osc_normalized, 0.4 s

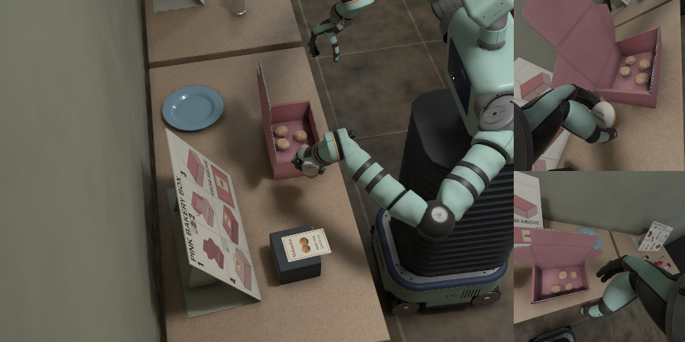R 471 -36 351, -5 27 -96, 69 -68 -23, 53, tips 12 6 105, 18 73 105, 3 72 105. L 535 161 127, -12 -6 -99, -82 57 6, 40, tips 13 -13 105, 18 -66 105, 3 -65 105. Base. Camera 715 1206 1496, -2 -61 -79, -99 10 -6

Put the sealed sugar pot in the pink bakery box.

[0.000, -0.002, 0.000, 0.000, 0.000, 0.000, -0.33, 0.000, 0.000, 0.000, 0.000, 0.000, 0.000, 0.000, 0.000, 0.000, 0.166, -0.526, -0.104, 0.027, -0.027, -0.013, 0.37, 0.000, 0.000, 0.000, 0.000, 0.000, 0.000, 0.000, 0.000, 0.000, 0.000, 0.000, 0.000]
